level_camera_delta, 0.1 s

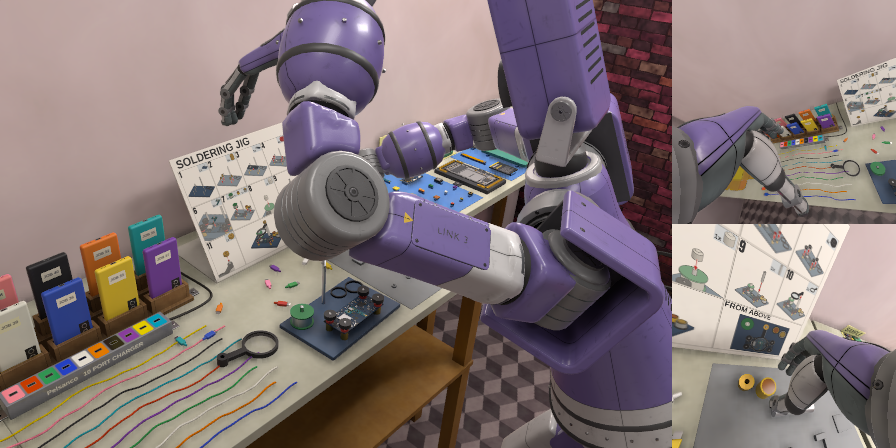R 43 818 1366, 1 100 0, -26 0 97, 41, tips 15 19 125, 24 75 125, 6 75 126, -10 40 66. L -79 336 834, 0 100 0, 94 0 -34, 96, tips 15 12 123, 21 -106 124, 4 -106 125, -13 -107 122. Base. Camera 877, 1 52 85, 100 -3 0

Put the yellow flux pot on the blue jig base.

R499502501500501500501t500500500i500499500m500500500r500500501 L500500500 B500500500
